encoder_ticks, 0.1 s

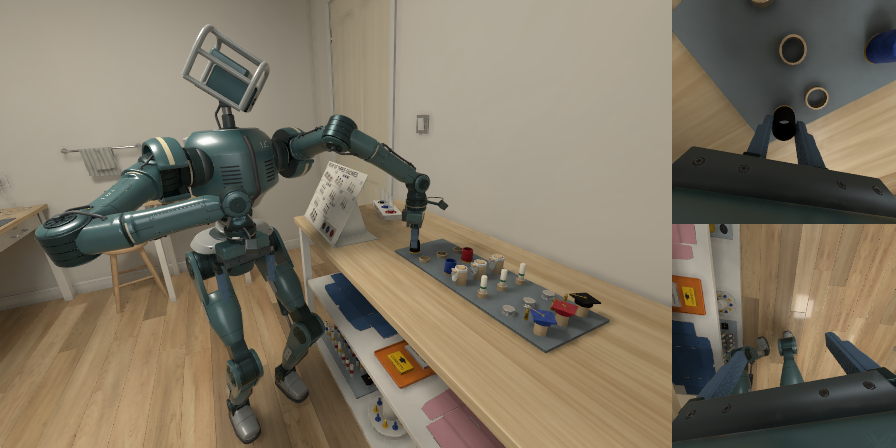R joints 70 48 -75 121 -101 97 -110, 379 -173 108, 0 0 -100, 0 -100 0, 110. L joints 106 -13 130 91 -109 -56 -40, 466 396 55, 0 0 -100, 44 -90 0, 31. Torso joints 359. Base. Camera 986 -440 484, -69 63 -34, 69 73 -5
2845,2596,1200,3424,897,3152,800,110,3258,1900,3522,3082,811,1416,1591,31,359,0,0,2048

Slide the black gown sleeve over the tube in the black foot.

2846,2595,1200,3424,897,3152,801,110,3293,1930,3490,3120,797,1395,1531,31,359,0,0,2048
